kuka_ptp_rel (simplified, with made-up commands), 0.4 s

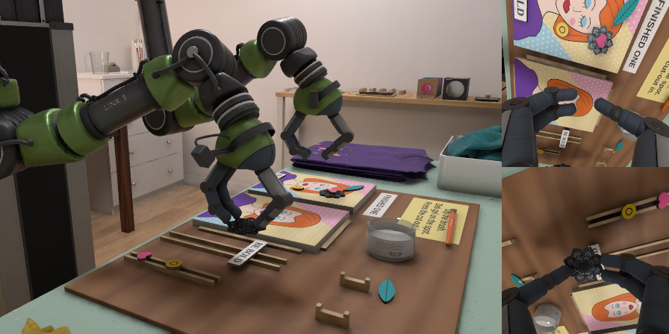R joints -23 4 113 -21 -82 -150, 510 -80 862, 0 0 -100, -98 18 0, 38, tips 0 -28 129, 12 28 131, -12 28 131. L joints -6 2 122 -10 -86 -167, 504 195 900, 0 0 -100, 98 18 0, 22, tips 0 20 129, 12 -19 130, -12 -19 130. Torso joints 594. Base. Camera 807 -587 1101, -48 84 -25, 87 50 0

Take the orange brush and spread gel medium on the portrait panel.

R: PTP_REL {A1 0.05, A2 0.04, A3 -0.08, A4 0.04, A5 0.03, A6 -0.02}
R: GRIP(23.5)
L: PTP_REL {A1 1.97, A2 6.74, A3 -10.00, A4 1.18, A5 3.47, A6 -1.10}
L: GRIP(22.1)
